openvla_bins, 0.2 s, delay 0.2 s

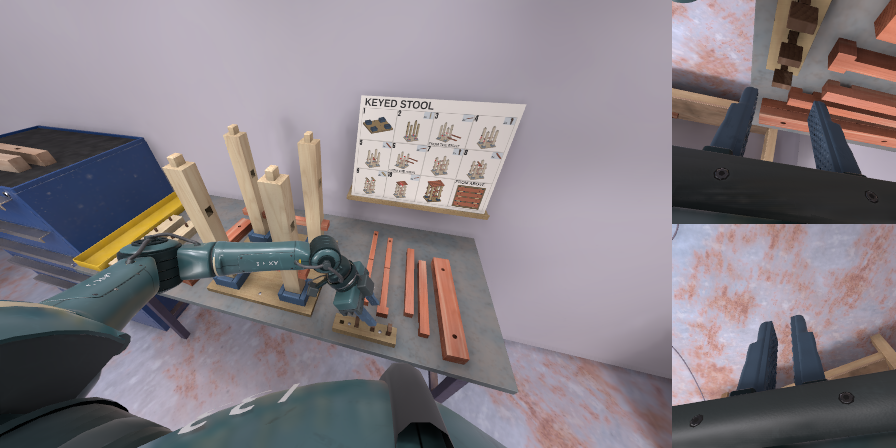R 458 233 159, 1 76 65, 48 -57 66, 14. L 88 212 545, 53 73 43, 25 -63 74, 44. Base. Head 15 41. Camera 632, 0 -76 -65

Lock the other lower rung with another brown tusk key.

128 128 128 128 128 128 31 128 142 140 128 128 128 102 128 128 128 128 128
